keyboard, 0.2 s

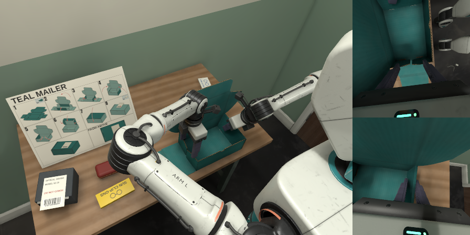R 268 838 628, -19 90 38, 89 -1 46, 24. L 83 803 502, 0 100 0, 46 0 -89, 81. Base. Camera 890, 3 78 63, 100 -4 0

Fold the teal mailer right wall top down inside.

R> d3 f1 w1 i1 l2 x10 L> x1
